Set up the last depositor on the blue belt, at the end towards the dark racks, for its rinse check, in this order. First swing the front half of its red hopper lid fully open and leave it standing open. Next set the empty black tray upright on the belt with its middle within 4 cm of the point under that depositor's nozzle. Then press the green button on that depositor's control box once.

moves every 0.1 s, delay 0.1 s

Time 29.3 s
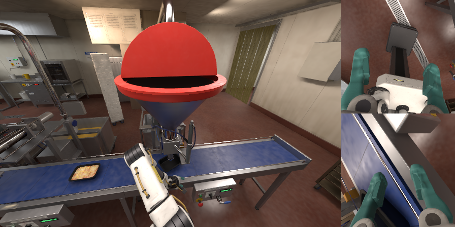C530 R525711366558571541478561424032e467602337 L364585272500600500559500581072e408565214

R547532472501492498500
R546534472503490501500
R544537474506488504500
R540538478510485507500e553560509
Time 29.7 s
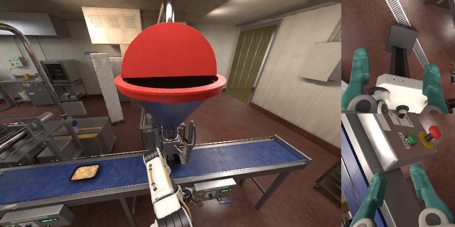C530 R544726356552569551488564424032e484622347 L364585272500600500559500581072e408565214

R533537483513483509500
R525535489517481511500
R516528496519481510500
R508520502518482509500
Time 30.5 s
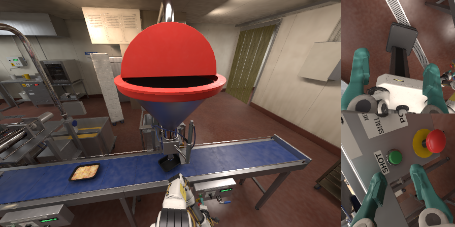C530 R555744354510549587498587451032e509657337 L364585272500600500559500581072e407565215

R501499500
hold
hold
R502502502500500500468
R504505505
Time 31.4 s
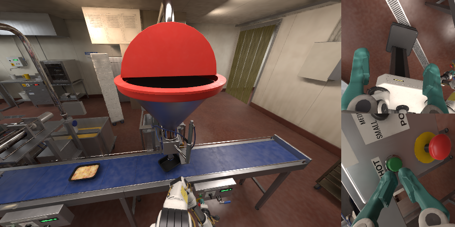C530 R558748359508547588498588453000e512661334 L364585272500600500559500581072e408565214

R504507511
R501504514
R499501513
R499500510
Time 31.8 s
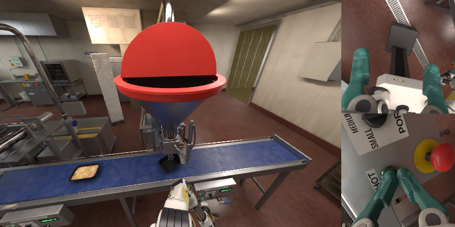C530 R559751364508547588498588453000e513662333 L364585272500600500559500581072e407565214

R499499507
R499499504
hold
hold
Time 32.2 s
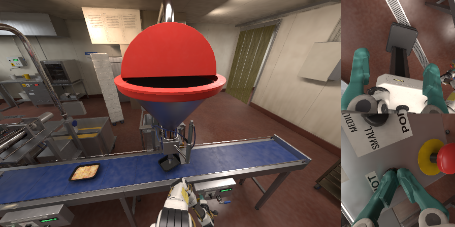C529 R559751366509548588498588452000e513661334 L364585272500600500559500581072e407565215

R500499497
R501498490
R501496480
R501493474
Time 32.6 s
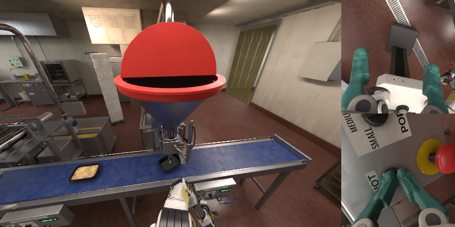C530 R559751364509547588498588453000e513661333 L364585272500600500559500581072e407565214

R500492475
R500493480
R500495488
hold
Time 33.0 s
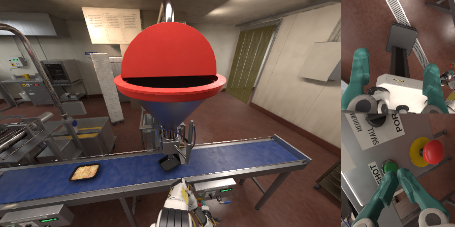C529 R559748354509548588498588452000e512662333 L364585272500600500559500581072e408565215

hold
hold
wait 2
R500500499
hold
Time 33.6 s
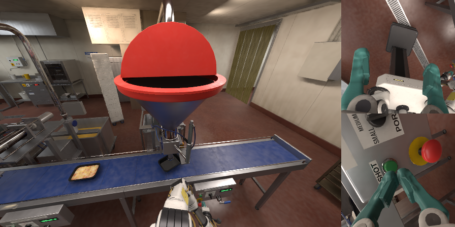C530 R559748354508547588498588453000e512662333 L364585272500600500559500581072e408565214

hold
hold
R499493491500500500540
R498486484500500500540
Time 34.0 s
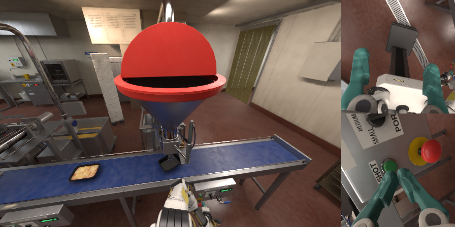C530 R559747353509547588498588453000e512662333 L364585272500600500559500581072e407565214

R499475483500500500540e498488509
R500467486501500500540
R500468490501500500540
R500476494501500500536
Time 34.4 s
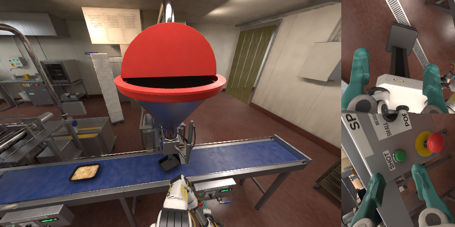C530 R559736347509548588498588452051e511657337 L364585272500600500559500581072e408565214

R501486497
hold
hold
R500499499
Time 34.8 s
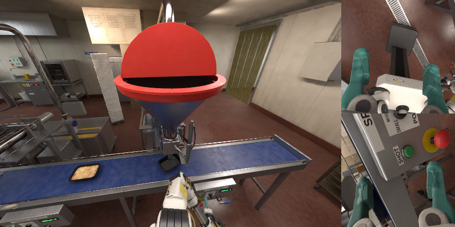C530 R559733346509547588498588453072e510655338 L364585272500600500559500581072e408565214

hold
hold
hold
hold
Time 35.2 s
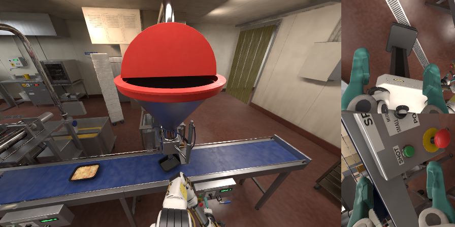C530 R559733346509547588498588453072e510655338 L364585272500600500559500581072e408565214

hold
hold
hold
hold
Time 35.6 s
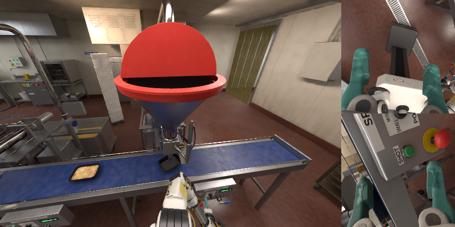C530 R559733346509547588498588453072e510655338 L364585272500600500559500581072e408565214

done
